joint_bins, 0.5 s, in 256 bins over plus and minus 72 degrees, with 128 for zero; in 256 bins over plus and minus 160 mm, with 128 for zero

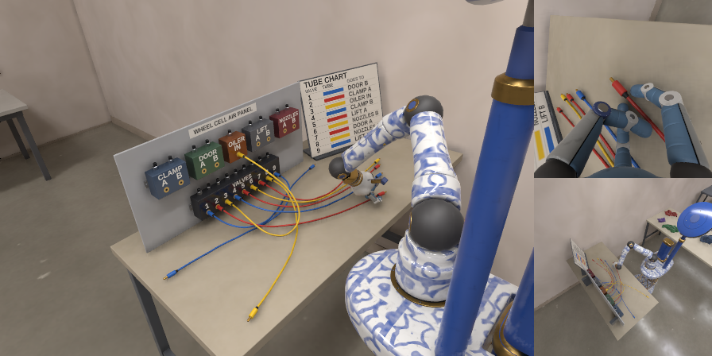R joints 61 62 45 105 77 -77 145, 420 -383 21, -17 -70 -70, 17 67 -72, 31, tips 0 29 102, 18 11 146, -18 10 147. Torso joints 576. Base. Camera -171 672 814, 65 -57 -51, -70 -71 -9

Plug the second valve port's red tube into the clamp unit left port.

128 129 127 127 127 129 128 67 128 128 128 130 133 130 127 133 129 128 128 128 128
